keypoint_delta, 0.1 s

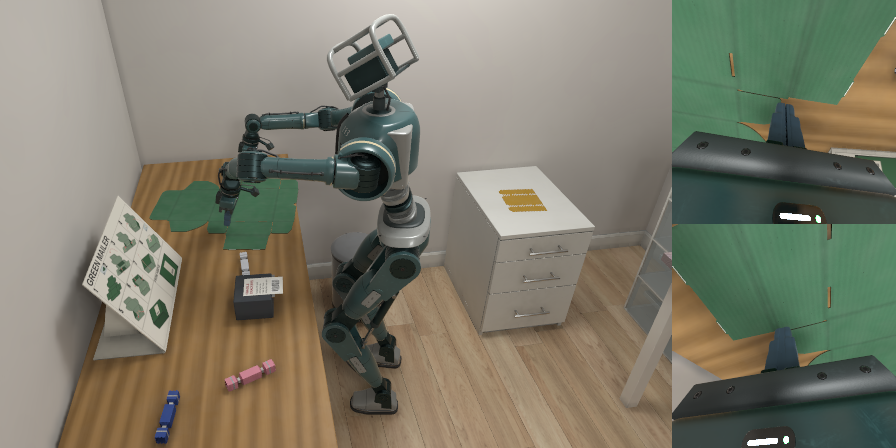R -375 1066 1965, -19 98 -1, -5 -2 -100, 0. L -394 1064 1575, -20 98 1, -5 0 -100, 0. Base. Camera 1119, 0 56 83, 100 1 0

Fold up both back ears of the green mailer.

R465501518495499501496499501 L466501487497499493497499503 B500500500
